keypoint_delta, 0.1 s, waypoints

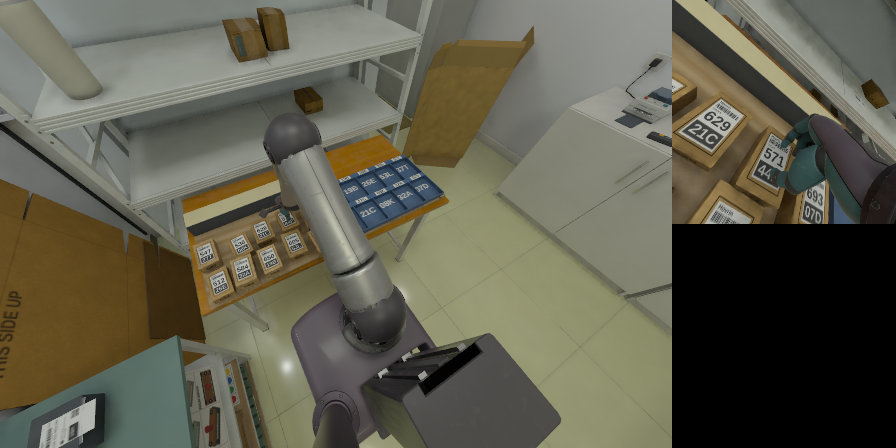R -214 775 568, 0 100 1, -52 -1 85, 22, tips 15 21 124, 15 73 125, 7 44 75, -10 40 66, -21 39 60. Base. Camera 1619, 0 83 56, 100 0 0

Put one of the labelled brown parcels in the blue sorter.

R499494501504499495499500502t500494500i500506500m500500499r499500499l500500500 B500499500
